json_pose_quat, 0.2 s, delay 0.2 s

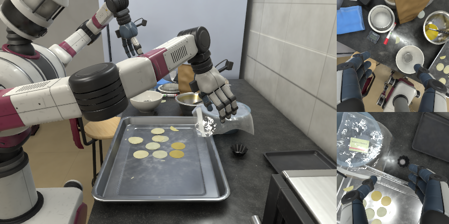R 784 -68 142, 38 7 -92, 43 -90 10, 72, tips 0 -46 145, 23 44 147, 0 44 146, -23 44 147. L 503 372 235, 29 13 -95, 40 -92 0, 99, tips 0 59 145, 23 -58 147, 0 -58 146, -23 -58 147. Camera 600 -813 460, 3 92 -40, 100 -4 0
{"right": {"position": [0.784, -0.068, 0.142], "rotation": [0.008, 0.954, 0.226, 0.197], "gripper": 0.072, "thumb": [0.000, -0.046, 0.145], "index": [0.023, 0.044, 0.147], "middle": [0.000, 0.044, 0.146], "ring": [-0.023, 0.044, 0.147]}, "left": {"position": [0.503, 0.372, 0.235], "rotation": [0.033, -0.966, -0.202, -0.158], "gripper": 0.099, "thumb": [0.000, 0.059, 0.145], "index": [0.023, -0.058, 0.147], "middle": [0.000, -0.058, 0.146], "ring": [-0.023, -0.058, 0.147]}}

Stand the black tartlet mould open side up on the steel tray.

{"right": {"position": [0.819, -0.100, 0.102], "rotation": [-0.015, 0.974, 0.119, 0.190], "index": [0.023, 0.043, 0.147]}, "left": {"position": [0.502, 0.372, 0.235], "gripper": 0.100, "index": [0.023, -0.057, 0.147], "middle": [0.000, -0.057, 0.147]}}
